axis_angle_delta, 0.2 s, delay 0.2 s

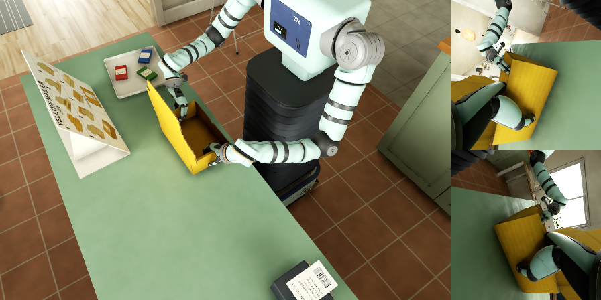R 476 -131 847, 44 20 -87, -5 98 20, 5, tips 12 32 102, 17 50 104, 3 50 104. L 486 107 845, 45 -12 -89, 9 99 -9, 6, tips 11 -32 103, 18 -50 105, 4 -50 105. Base. Camera 763 625 1775, -31 -47 -83, -82 57 -1

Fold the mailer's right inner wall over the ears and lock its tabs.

right position: 0.0 0.0 -1.2; rotation: -0.93 0.10 -0.36 1.2; gripper: 0.1; thumb: 0.2 0.5 -0.1; index: 0.0 -0.3 -0.1; middle: 0.0 -0.1 0.0
left position: 0.0 -0.1 -0.1; rotation: -0.16 -0.69 -0.71 0.2; gripper: 0.0; thumb: 0.0 -0.8 -0.3; index: 0.0 0.4 -0.1; middle: 0.0 0.1 0.0
base: 0.0 0.0 0.0
